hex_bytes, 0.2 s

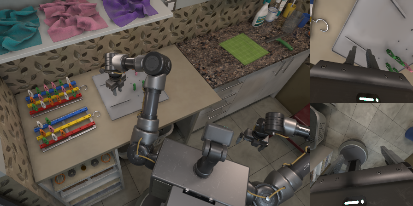R 571 1095 518, 0 100 0, 94 0 -34, 110. L -161 1024 803, -1 100 -1, 63 1 78, 30. Base. Camera 1977, 4 81 58, 100 -6 0

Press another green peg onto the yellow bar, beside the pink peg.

8008008008008008000007D89F88168018059C6BA3800800800
